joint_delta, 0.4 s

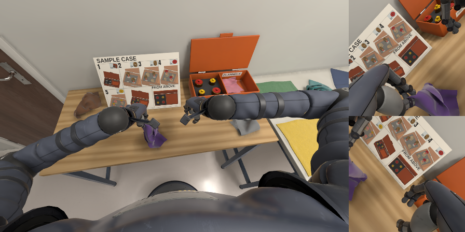R joints 65 52 -89 136 30 -75 73, 415 -126 1023, 0 0 -100, 96 27 0, 34, tips 15 22 124, 24 71 126, 6 71 125, -10 40 66, -22 39 58. L joints 41 38 -64 133 23 -91 59, 415 79 1023, 0 0 -100, -96 28 0, 0, tips 15 -33 124, 25 -48 125, 6 -47 125, -10 -43 56, -22 -42 51. Torso joints 829. Base. Head -8 58. Camera 118 -10 1526, 52 -7 -85, -14 -99 0

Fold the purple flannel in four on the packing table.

R500504499501500506495501t500500500i500500500m500500500r500500500l500500501 L497507501504504511494500t506456477i492520489m497519487r500500500l501500500 B500500500
